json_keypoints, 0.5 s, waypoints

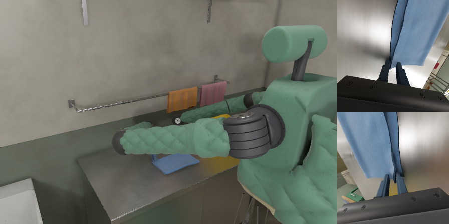R 772 -167 26, -45 5 -89, 88 -11 -46, 18. L 815 60 27, -45 5 -89, -89 11 45, 18. Base. Camera -270 881 948, 70 -59 -40, -64 -77 3
{"right": {"points": [825.9, -173.6, 132.7, 754.7, -165.1, 34.5, 788.6, -169.2, 17.1]}, "left": {"points": [868.2, 53.4, 133.8, 797.8, 62.0, 35.1, 831.7, 57.7, 17.9]}, "base": [0.0, 0.0, 0.000]}

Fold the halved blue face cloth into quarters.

{"right": {"points": [844.1, -176.6, 146.6, 773.3, -167.5, 47.8, 812.0, -172.5, 29.0]}, "left": {"points": [883.1, 50.1, 147.6, 812.7, 59.4, 48.5, 851.5, 54.6, 29.9]}, "base": [0.0, 0.1, 0.000]}
